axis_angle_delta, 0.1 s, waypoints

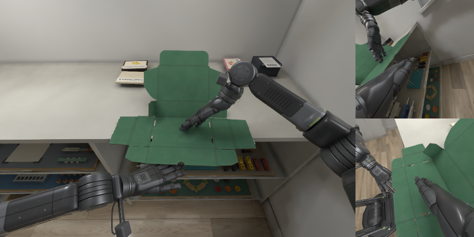R 471 -94 867, -66 2 -75, 49 77 -41, 30, tips 55 104 75, 27 144 97, 2 153 102, -13 146 97, -39 121 88. L 356 59 734, 12 -18 -98, -53 82 -22, 29, tips 55 -104 74, 27 -144 97, 4 -153 102, -17 -145 97, -39 -121 88. Base. Head 0 36. Camera 153 0 1274, 71 0 -70, 0 -100 0

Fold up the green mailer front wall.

right position: -0.3 -0.2 -1.4; rotation: -0.60 0.80 0.01 5.8; gripper: 3.0; thumb: 0.1 0.1 -0.1; index: 0.0 -0.1 0.0; middle: -0.1 -0.1 0.1; ring: -2.1 -0.9 0.6; little: -0.1 0.2 -0.3
left position: 0.2 -2.9 0.7; rotation: 0.83 0.55 -0.06 1.7; gripper: 3.0; thumb: 0.0 0.0 0.0; index: 0.0 0.1 0.0; middle: 0.0 0.0 0.1; ring: 0.0 0.0 0.0; little: -0.1 -0.2 -0.3
base: 0.0 0.0 0.0
head: 0.1 0.0
